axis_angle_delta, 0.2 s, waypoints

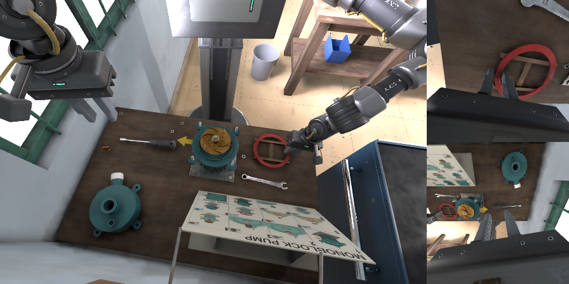R 558 -242 441, 0 0 -100, 8 -100 0, 28. L 443 275 25, -2 -16 -99, -15 -98 16, 20. Base. Camera 770 -37 758, -45 1 -89, -1 100 1

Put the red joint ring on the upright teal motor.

right position: 0.0 0.0 0.0
left position: 0.0 0.0 0.0; rotation: -0.98 -0.22 0.03 0.1; gripper: 0.0
base: 0.0 0.0 0.0
